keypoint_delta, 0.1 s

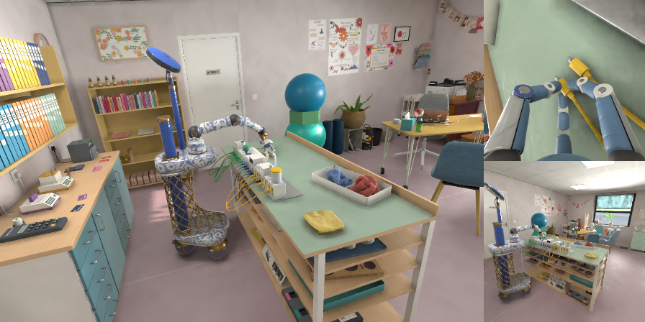R 201 777 2114, 29 70 -66, -29 72 63, 14, tips 0 -14 145, 15 5 145, -14 6 145. Base. Camera 1660, -3 36 93, 100 8 0

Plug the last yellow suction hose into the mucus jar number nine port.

R498464499498508509506489492t500502499i492499497m508498497
